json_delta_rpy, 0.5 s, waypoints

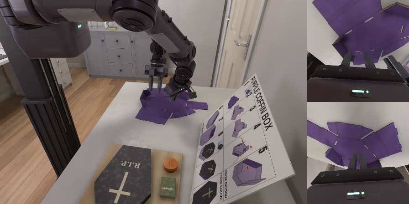R 496 -19 871, -15 41 -90, -85 -52 -10, 8. L 413 66 878, -11 -26 -96, 83 -55 5, 38. Base. Camera 388 -748 1320, 2 84 -54, 100 -3 -2

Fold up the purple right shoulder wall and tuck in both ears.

{"right": {"position": {"x": 41.3, "y": -42.1, "z": -1.7}, "rotation": {"roll": -15.6, "pitch": -9.9, "yaw": 52.4}, "grip": 0.00}, "left": {"position": {"x": 51.4, "y": 28.9, "z": -47.9}, "rotation": {"roll": -8.4, "pitch": 9.0, "yaw": 22.1}}}
